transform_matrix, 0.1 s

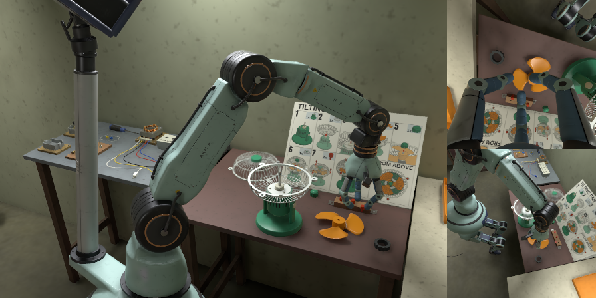R 441 -271 136, -1 0 -100, 1 100 0, 33, tips 0 -25 147, 21 13 146, -22 12 146. Base. Camera -505 -633 797, 66 60 -45, 65 -76 -5
matrix: -1.000 0.006 -0.014 0.441 0.006 1.000 0.001 -0.271 0.014 0.001 -1.000 0.136; gripper: 0.033; thumb: 0.000 -0.025 0.147; index: 0.021 0.013 0.146; middle: -0.022 0.012 0.146
base: 0.000 0.000 0.000

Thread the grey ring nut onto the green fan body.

matrix: -1.000 0.007 0.023 0.444 0.006 1.000 -0.024 -0.279 -0.023 -0.024 -0.999 0.160; gripper: 0.049; thumb: 0.000 -0.037 0.147; index: 0.032 0.019 0.146; middle: -0.032 0.018 0.146
